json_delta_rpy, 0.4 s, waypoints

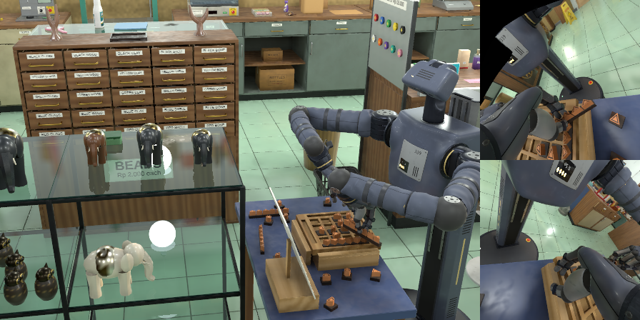R 341 -95 874, -1 1 -100, -56 83 1, 22, tips 15 28 125, 24 65 125, 6 66 125, -10 40 66, -21 39 60. L 416 141 904, -1 -1 -100, 98 21 -1, 6, tips 15 -35 123, 23 -55 125, 6 -56 125, -10 -43 56, -22 -42 51. Camera 1412 1379 1828, -38 -83 -41, -91 42 0

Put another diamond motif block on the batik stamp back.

{"right": {"position": {"x": -26.3, "y": -102.3, "z": -28.4}, "rotation": {"roll": -0.2, "pitch": -0.4, "yaw": -5.7}, "grip": 0.24, "thumb": {"thumb_x": 0.0, "thumb_y": 0.1, "thumb_z": 0.0}, "index": {"index_x": 0.8, "index_y": 0.6, "index_z": -0.2}, "middle": {"middle_x": 0.0, "middle_y": 0.8, "middle_z": 0.0}, "ring": {"ring_x": -0.1, "ring_y": 0.0, "ring_z": -0.2}, "little": {"little_x": 0.3, "little_y": -0.1, "little_z": 0.1}}, "left": {"position": {"x": -54.7, "y": -63.4, "z": -2.4}, "rotation": {"roll": 0.2, "pitch": 0.4, "yaw": -21.3}, "grip": 0.00, "thumb": {"thumb_x": 1.3, "thumb_y": -9.0, "thumb_z": -2.8}, "index": {"index_x": -0.3, "index_y": 3.7, "index_z": -1.1}, "middle": {"middle_x": -0.3, "middle_y": 3.8, "middle_z": -1.5}, "ring": {"ring_x": 0.2, "ring_y": 0.5, "ring_z": 0.0}, "little": {"little_x": 0.4, "little_y": 0.0, "little_z": 0.0}}}
